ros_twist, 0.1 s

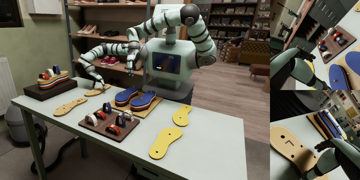R 346 -382 29, 4 1 -100, -1 100 1, 80, tips 13 -7 104, 17 86 105, 3 86 105. L 408 -82 211, -9 18 -98, -97 -26 4, 81, tips 13 8 104, 18 -86 105, 4 -86 106. Base. Camera 1148 336 473, -81 -44 -40, -49 87 3

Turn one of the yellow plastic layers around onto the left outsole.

right_twist: {linear: {x: 0.000, y: 0.000, z: 0.000}, angular: {x: 0.00, y: 0.00, z: 0.00}}
right_gripper: {position: 0.080}
right_thumb: {thumb_x: 0.000, thumb_y: 0.000, thumb_z: 0.000}
right_index: {index_x: 0.000, index_y: 0.000, index_z: 0.000}
right_middle: {middle_x: 0.000, middle_y: 0.000, middle_z: 0.000}
left_twist: {linear: {x: 0.117, y: 0.178, z: -0.003}, angular: {x: -0.02, y: -0.07, z: 0.69}}
left_gripper: {position: 0.081}
left_thumb: {thumb_x: 0.000, thumb_y: 0.000, thumb_z: 0.000}
left_index: {index_x: 0.000, index_y: 0.000, index_z: 0.000}
left_middle: {middle_x: 0.000, middle_y: 0.000, middle_z: 0.000}
cmd_vel: {linear: {x: 0.000, y: 0.000}, angular: {z: 0.00}}
